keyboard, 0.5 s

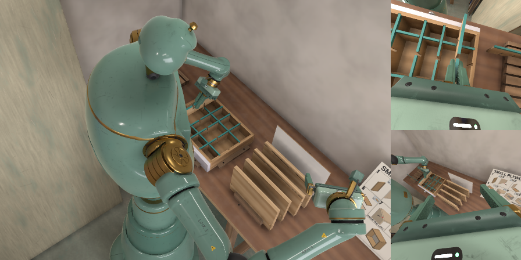R 407 996 590, 13 55 82, 99 1 -16, 110. L 64 1468 1255, -49 79 -38, -62 0 79, 5. Base. Camera 1566, 3 80 60, 100 -4 0

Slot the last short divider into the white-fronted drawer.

L> f11 x5
